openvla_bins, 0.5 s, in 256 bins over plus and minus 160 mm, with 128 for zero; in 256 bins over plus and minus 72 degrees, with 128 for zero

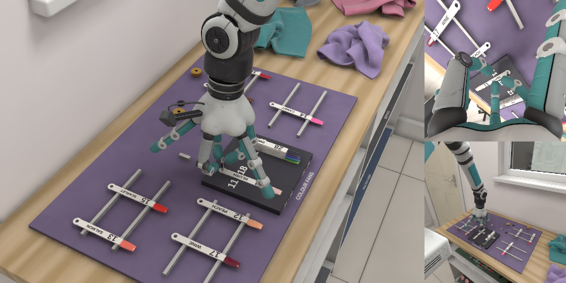R 12 41 912, -6 82 57, 49 -47 73, 23, tips 0 -19 133, 112 -36 130, 11 16 132, -12 16 132, -113 -37 129. Base. Camera 713, 1 -74 -67

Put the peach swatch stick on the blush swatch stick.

112 168 125 140 133 126 37 128 128 128 128 128 128 128 128 128 128 128 128 128 128 128 128 128 128
